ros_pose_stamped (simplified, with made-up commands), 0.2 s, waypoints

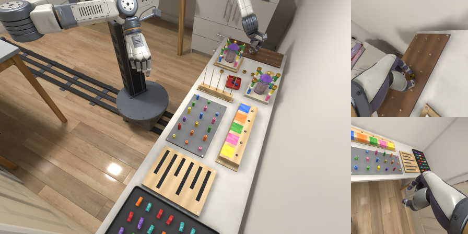R 485 -193 1010, 0 0 -100, 97 -26 0, 17, tips 15 24 125, 15 69 126, 6 43 74, -10 40 66, -22 39 60. L 526 533 823, 0 0 -100, -13 -99 0, 6, tips 15 -32 124, 16 -62 125, 7 -44 71, -10 -40 63, -21 -39 57. Base. Camera 1014 -471 1517, -44 38 -81, 61 79 4
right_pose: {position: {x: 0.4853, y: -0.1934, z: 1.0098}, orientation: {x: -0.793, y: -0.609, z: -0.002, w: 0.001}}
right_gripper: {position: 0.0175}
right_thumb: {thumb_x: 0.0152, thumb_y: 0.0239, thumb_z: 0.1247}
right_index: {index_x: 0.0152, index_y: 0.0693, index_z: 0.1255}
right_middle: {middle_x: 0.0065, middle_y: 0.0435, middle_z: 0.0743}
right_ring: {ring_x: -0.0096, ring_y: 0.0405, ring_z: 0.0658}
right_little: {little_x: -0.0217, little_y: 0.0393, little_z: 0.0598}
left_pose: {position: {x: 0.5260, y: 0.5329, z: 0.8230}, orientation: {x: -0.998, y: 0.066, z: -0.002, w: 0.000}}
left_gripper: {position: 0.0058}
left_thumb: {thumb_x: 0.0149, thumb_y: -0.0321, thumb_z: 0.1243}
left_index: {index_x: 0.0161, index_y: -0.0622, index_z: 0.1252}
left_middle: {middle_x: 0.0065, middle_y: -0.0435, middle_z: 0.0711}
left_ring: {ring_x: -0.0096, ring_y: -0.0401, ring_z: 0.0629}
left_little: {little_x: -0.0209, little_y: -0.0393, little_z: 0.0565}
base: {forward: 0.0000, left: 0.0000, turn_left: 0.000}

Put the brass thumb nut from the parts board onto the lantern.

right_pose: {position: {x: 0.4851, y: -0.1934, z: 1.0098}, orientation: {x: -0.793, y: -0.609, z: -0.002, w: 0.001}}
right_gripper: {position: 0.0177}
right_thumb: {thumb_x: 0.0153, thumb_y: 0.0240, thumb_z: 0.1248}
right_index: {index_x: 0.0151, index_y: 0.0689, index_z: 0.1255}
right_middle: {middle_x: 0.0063, middle_y: 0.0432, middle_z: 0.0739}
right_ring: {ring_x: -0.0096, ring_y: 0.0406, ring_z: 0.0658}
right_little: {little_x: -0.0215, little_y: 0.0391, little_z: 0.0591}
left_pose: {position: {x: 0.5261, y: 0.5327, z: 0.8232}, orientation: {x: -0.998, y: 0.066, z: -0.002, w: 0.000}}
left_gripper: {position: 0.0000}
left_thumb: {thumb_x: 0.0169, thumb_y: -0.0488, thumb_z: 0.1188}
left_index: {index_x: 0.0182, index_y: -0.0471, index_z: 0.1198}
left_middle: {middle_x: 0.0065, middle_y: -0.0435, middle_z: 0.0689}
left_ring: {ring_x: -0.0096, ring_y: -0.0401, ring_z: 0.0599}
left_little: {little_x: -0.0204, little_y: -0.0393, little_z: 0.0549}
base: {forward: 0.0000, left: 0.0001, turn_left: 0.000}
